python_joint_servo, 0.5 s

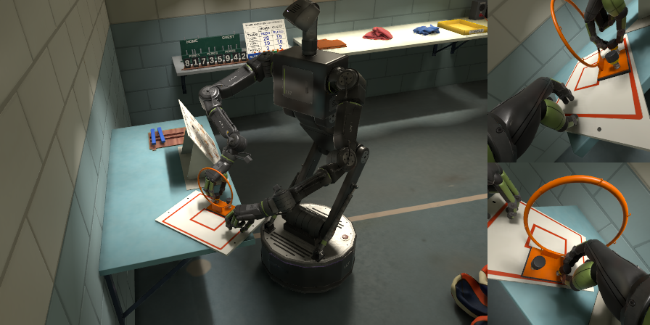R joints 74 18 -103 87 30 -73 96, 556 -48 768, 9 -4 -100, 98 -16 9, 21, tips 15 32 124, 24 68 125, 6 69 125, -10 40 66, -22 39 59. L joints 39 21 -31 54 88 -45 -67, 631 138 739, 26 -31 -91, -57 71 -41, 29, tips 15 -25 124, 24 -69 125, 6 -70 125, -10 -40 66, -22 -39 59. Torso joints 381. Base. Camera 1428 1037 1724, -59 -62 -51, -70 71 -6
right.servo_j([1.290, 0.315, -1.791, 1.517, 0.531, -1.267, 1.674])
right.gripper.move(0.021)
right.move_thumb(0.015, 0.032, 0.124)
right.move_index(0.024, 0.068, 0.125)
right.move_middle(0.006, 0.069, 0.125)
right.move_ring(-0.010, 0.040, 0.066)
right.move_little(-0.022, 0.039, 0.059)
left.servo_j([0.688, 0.369, -0.539, 0.948, 1.542, -0.783, -1.168])
left.gripper.move(0.029)
left.move_thumb(0.015, -0.025, 0.124)
left.move_index(0.024, -0.069, 0.125)
left.move_middle(0.006, -0.070, 0.125)
left.move_ring(-0.010, -0.040, 0.066)
left.move_little(-0.022, -0.039, 0.059)
torso.move(0.381)
base.move(0.000, 0.000, 0.000)

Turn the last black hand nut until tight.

right.servo_j([1.176, 0.007, -1.579, 1.073, 0.608, -1.764, 2.212])
right.gripper.move(0.003)
right.move_thumb(0.014, 0.036, 0.125)
right.move_index(0.024, 0.066, 0.125)
right.move_middle(0.006, 0.068, 0.125)
right.move_ring(-0.010, 0.040, 0.064)
right.move_little(-0.021, 0.039, 0.057)
left.servo_j([0.682, 0.360, -0.535, 0.927, 1.551, -0.783, -1.195])
left.gripper.move(0.042)
left.move_thumb(0.015, -0.013, 0.126)
left.move_little(-0.021, -0.039, 0.060)
